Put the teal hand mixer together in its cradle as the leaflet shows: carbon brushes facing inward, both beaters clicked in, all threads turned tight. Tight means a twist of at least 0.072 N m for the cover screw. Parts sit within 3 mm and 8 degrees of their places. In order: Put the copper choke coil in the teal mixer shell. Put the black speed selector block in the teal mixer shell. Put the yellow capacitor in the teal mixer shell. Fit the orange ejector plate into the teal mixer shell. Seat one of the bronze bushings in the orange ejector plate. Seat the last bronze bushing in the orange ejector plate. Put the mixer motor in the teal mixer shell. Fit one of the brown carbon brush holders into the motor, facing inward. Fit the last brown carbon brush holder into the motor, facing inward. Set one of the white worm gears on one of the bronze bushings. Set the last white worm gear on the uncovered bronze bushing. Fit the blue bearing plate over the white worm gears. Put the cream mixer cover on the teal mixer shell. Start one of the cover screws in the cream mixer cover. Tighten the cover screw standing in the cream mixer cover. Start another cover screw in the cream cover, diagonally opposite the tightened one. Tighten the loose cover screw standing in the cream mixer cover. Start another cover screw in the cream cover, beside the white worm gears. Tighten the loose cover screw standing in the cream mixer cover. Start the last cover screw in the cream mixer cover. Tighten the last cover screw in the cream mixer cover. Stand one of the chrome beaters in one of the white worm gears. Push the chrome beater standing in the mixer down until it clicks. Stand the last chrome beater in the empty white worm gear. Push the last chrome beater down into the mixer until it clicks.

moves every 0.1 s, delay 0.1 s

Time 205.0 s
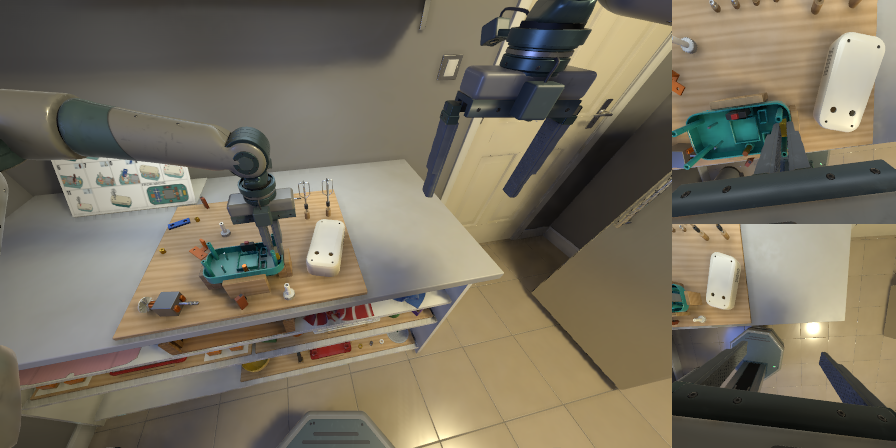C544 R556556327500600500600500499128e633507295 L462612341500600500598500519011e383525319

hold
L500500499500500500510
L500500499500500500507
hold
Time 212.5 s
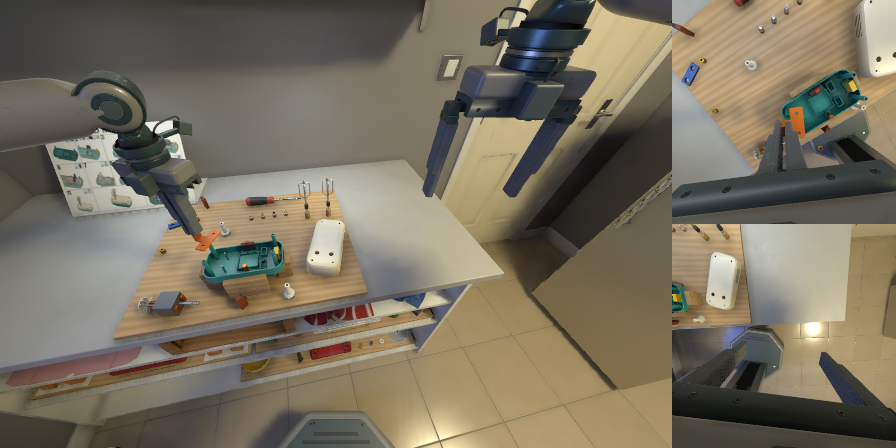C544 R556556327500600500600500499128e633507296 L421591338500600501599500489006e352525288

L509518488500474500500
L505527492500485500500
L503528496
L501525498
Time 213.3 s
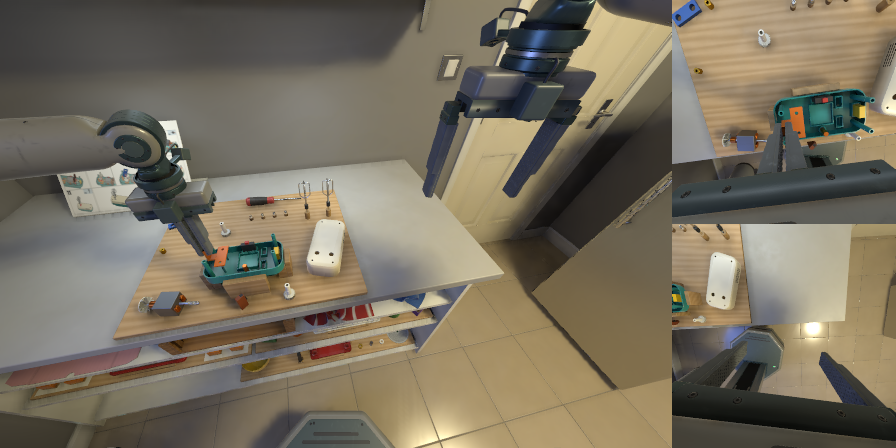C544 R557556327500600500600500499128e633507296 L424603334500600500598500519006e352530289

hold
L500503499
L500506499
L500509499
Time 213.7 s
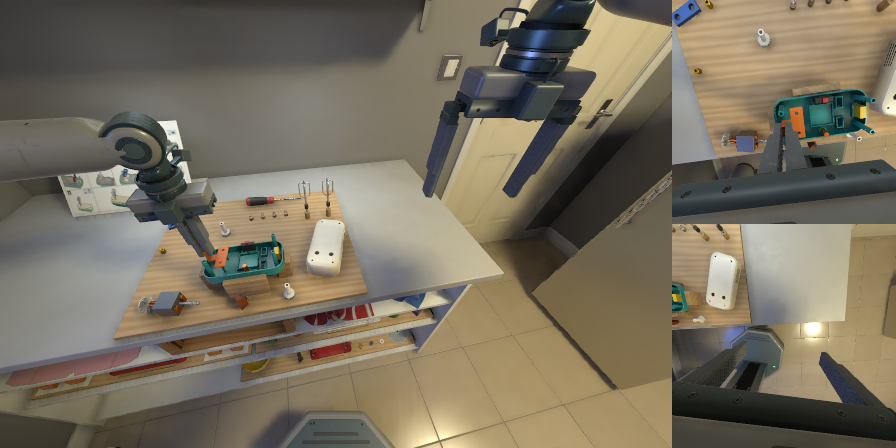C544 R557556327500600500600500499128e633507296 L424604334500600500598500519006e352530289

L500508499
L500507499
L500506499
hold
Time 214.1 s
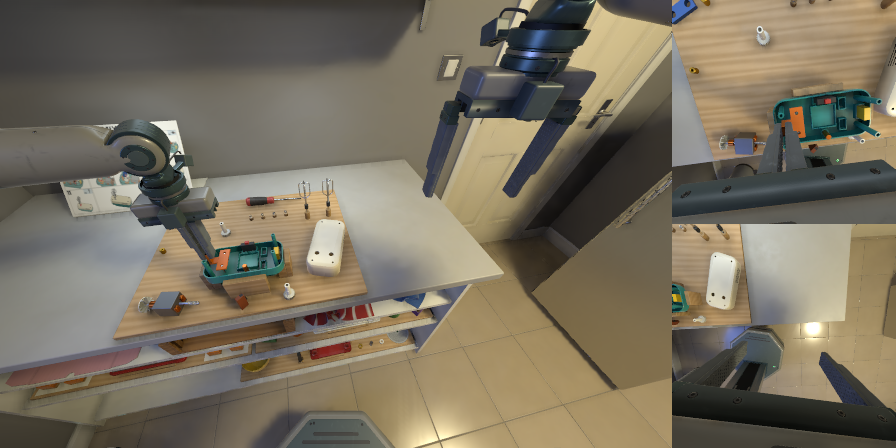C544 R557556327500600500600500499128e633507296 L424607334500600500598500519006e352531290

hold
hold
hold
L500505499e502499502
L500510499
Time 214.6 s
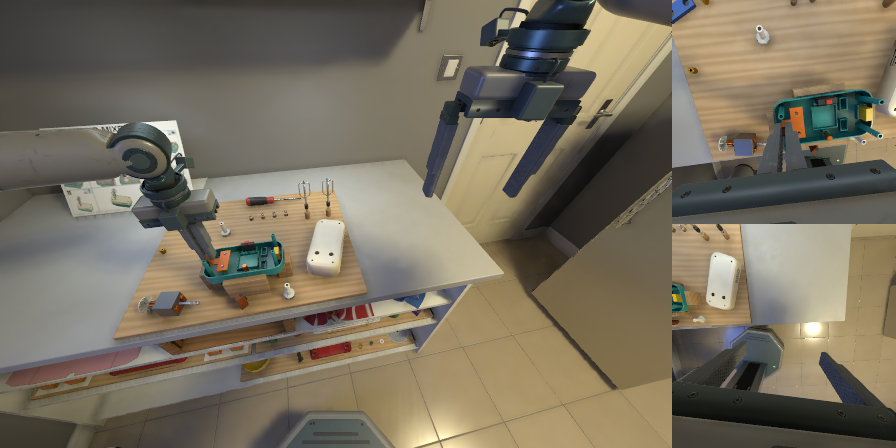C544 R557556327500600500600500499128e633507296 L424608334500600500598500519006e352532290

L501512499
L501511499
L501509499
L500507499
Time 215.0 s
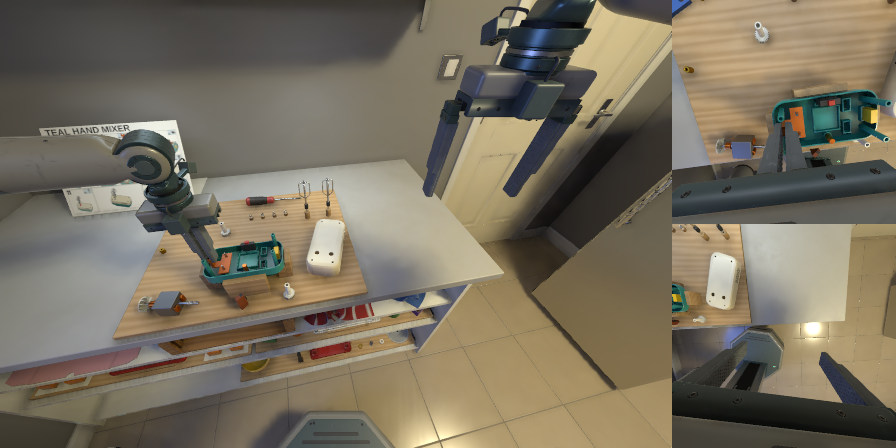C544 R556556327500600500600500499128e633507296 L424611334500600500598500519006e352532290

hold
hold
hold
hold
L500501499500499500510
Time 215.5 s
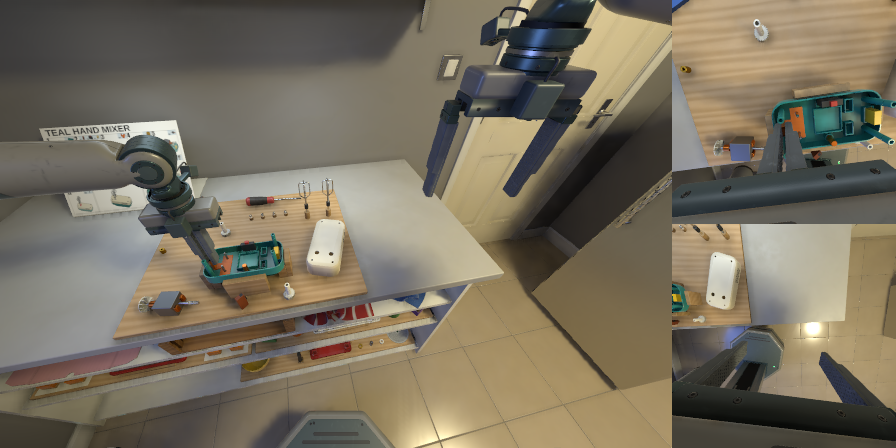C544 R556556327500600500600500499128e633507296 L424612335500600500598500519006e352533290

L500501499500499500507
hold
L501499499500500500500
L500494499
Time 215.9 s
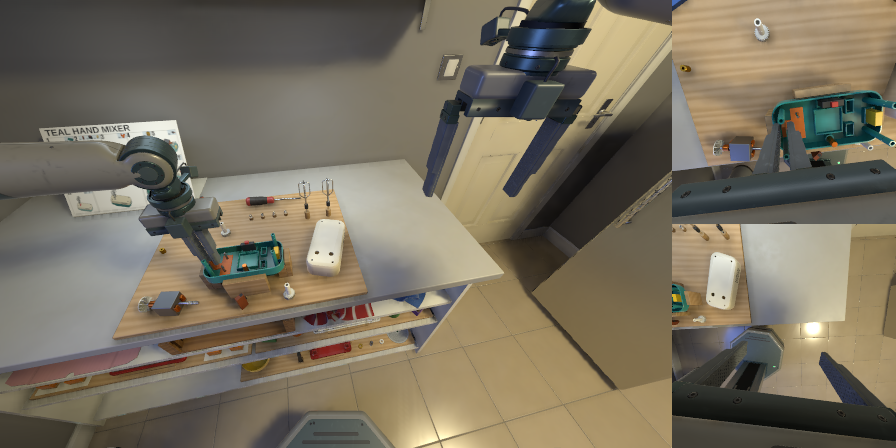C544 R556556327500600500600500499128e633507296 L424613334500600500598500520013e352533290

L500485499
L500473499
L500461499
L490462503500503500500
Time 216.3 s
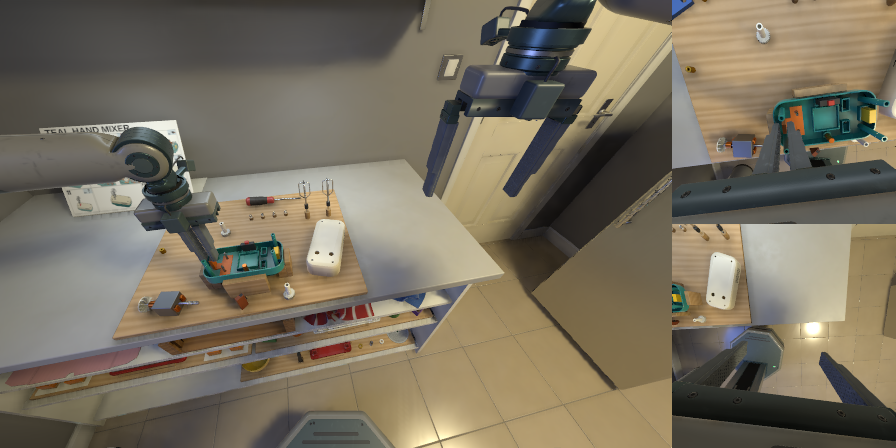C544 R556556327500600500600500499128e633507296 L424604335500600500598500519013e352531289

L471473511500509500500e492494484
L454490519500514500500
L443504523500517500500
L439515525500517500517
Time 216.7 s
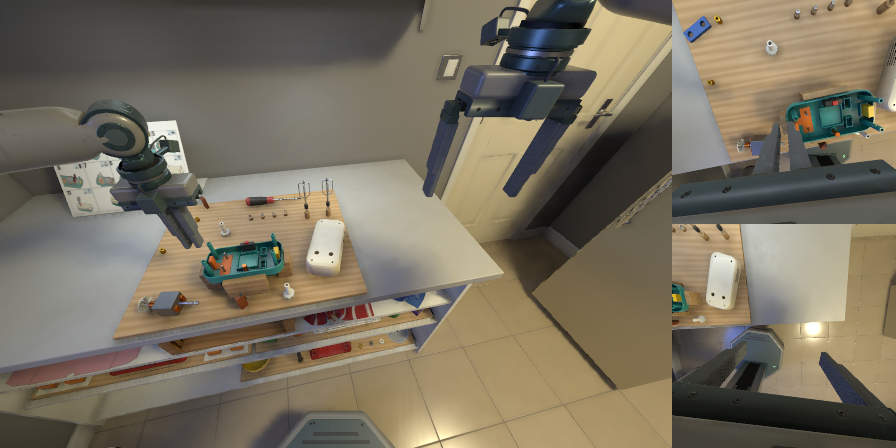C544 R556556327500600500600500499128e633507296 L412600340501600500600499507013e348531283

L438521525500518501500
L438524526501518501500
L439526525501518501500
L441528524501517501500e495513494
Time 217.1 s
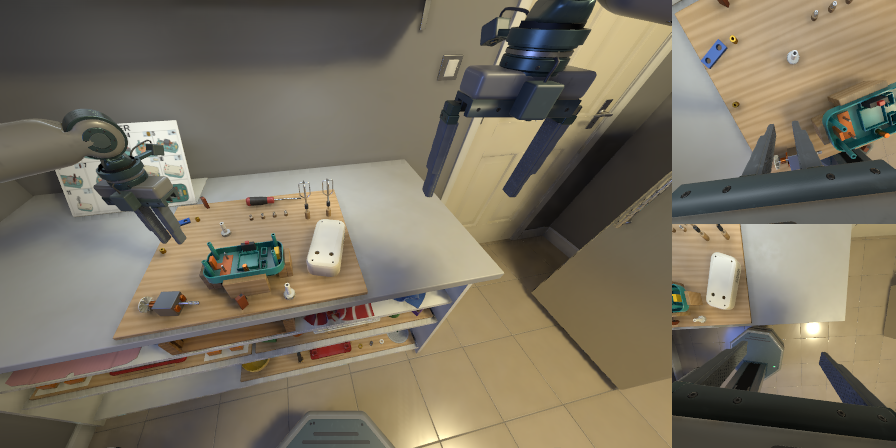C544 R557556327500600500600500499128e633507296 L390609349501600500599499485030e344538278

L443530523501516501500
L449531521501515501500
L456530518501513501500
L465529514501510501500
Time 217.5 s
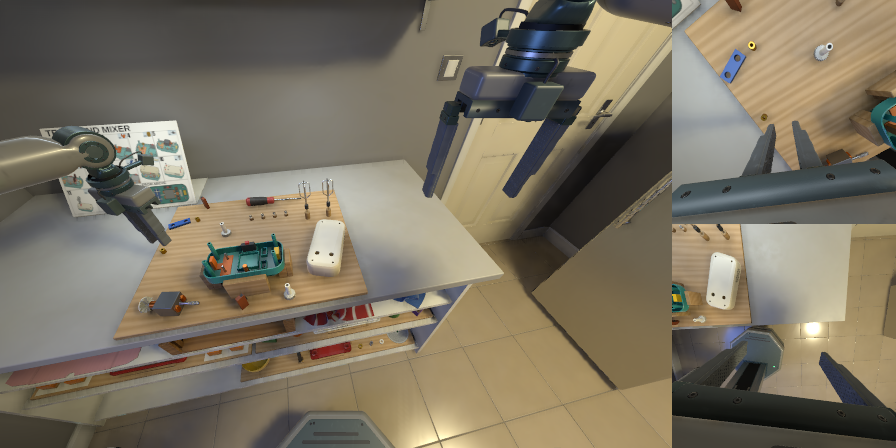C544 R557556327500600500600500499128e633507296 L376618355501600499596499471030e343542277

L475527511501507501500
L484522507
L492513503501502501500
hold
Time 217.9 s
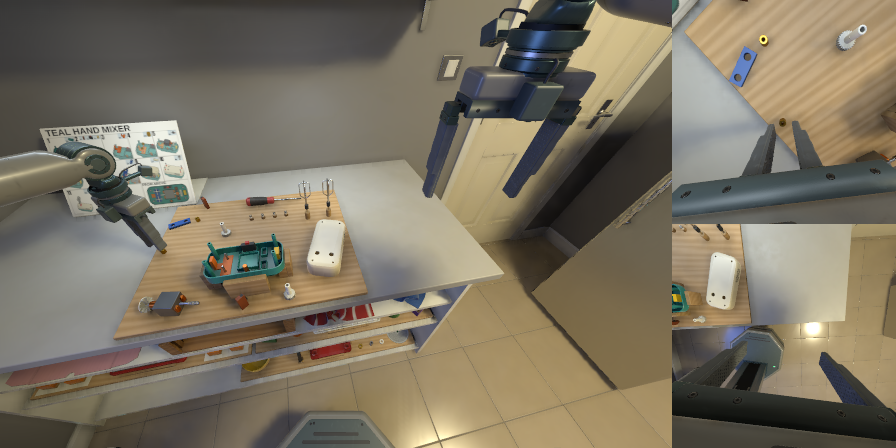C544 R557556327500600500600500499128e633507296 L369626358501600500594499465030e343545278

hold
hold
L501499499
hold
L502502500
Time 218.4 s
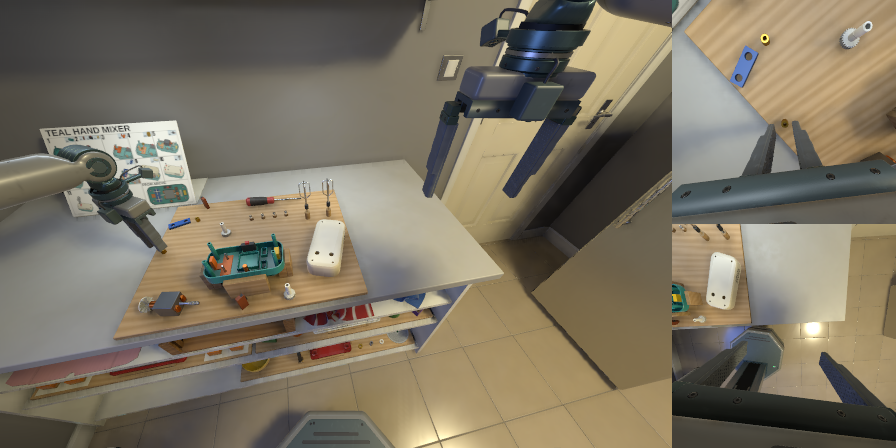C544 R557556327500600500600500499128e633507296 L369626359500600500594500465030e343545278

L503506501
L504510501
L503512500
L502512500
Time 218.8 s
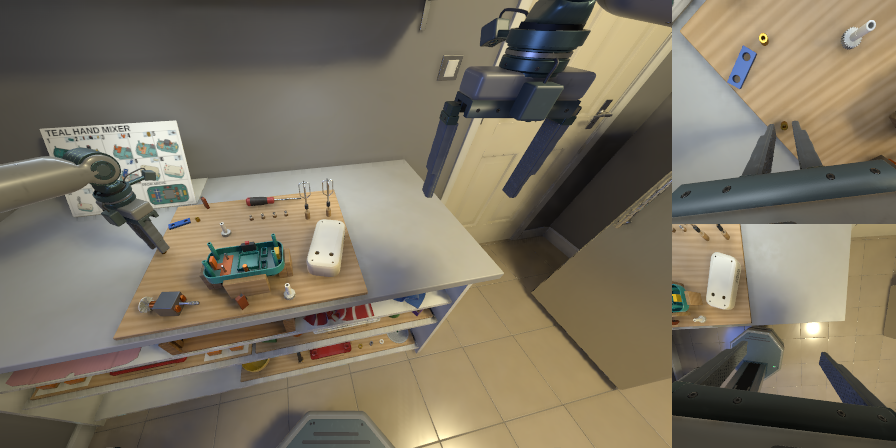C544 R557556327500600500600500499128e633507296 L370630359500600500594500465030e344546279

L501510499
L501507499
hold
hold
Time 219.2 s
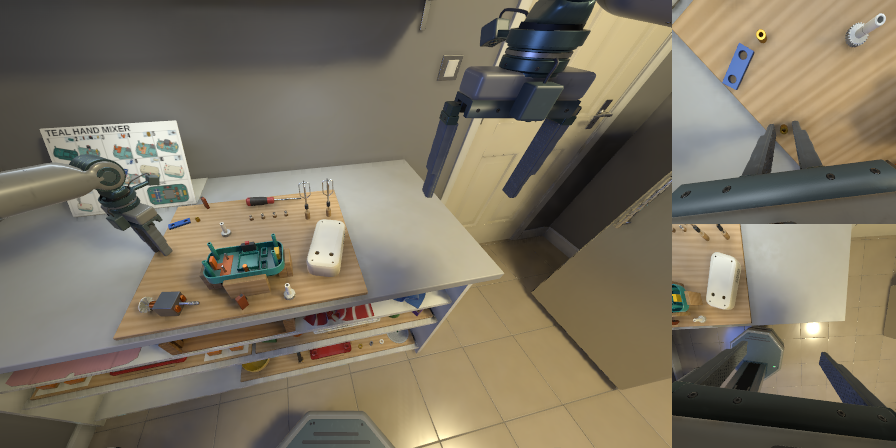C544 R557556327500600500600500499128e633507296 L370632359500600500594500465030e344547279

hold
L501499499500500500470
hold
hold
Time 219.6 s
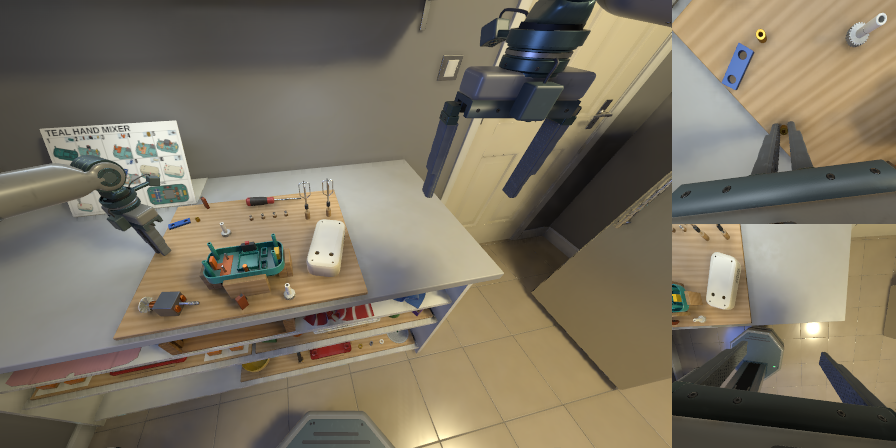C544 R557556327500600500600500499128e633507296 L370632359500600500594500465012e344547279

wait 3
L502489499e502493503
L504478498
L513466494
L523459488
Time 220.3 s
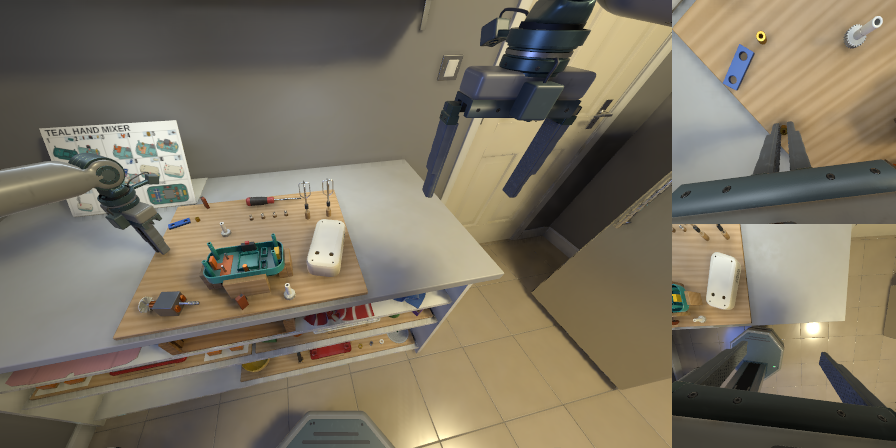C544 R557556327500600500600500499128e633507295 L370629359500600500594500465012e344544279

L536456482
L546455477
L554458474
L559461472e506482507
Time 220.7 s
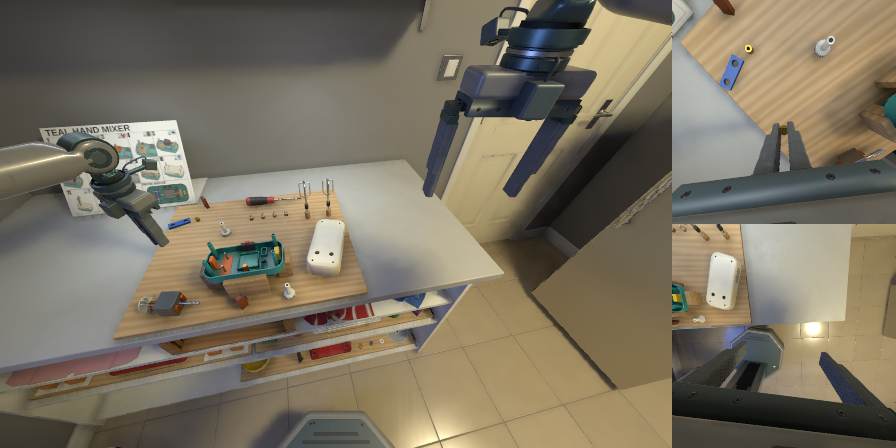C544 R557556327500600500600500499128e633507296 L382615354500600501594500465012e343540277

L562465471e509480512
L564468470e511479515
L565472469e513479518
L565475469
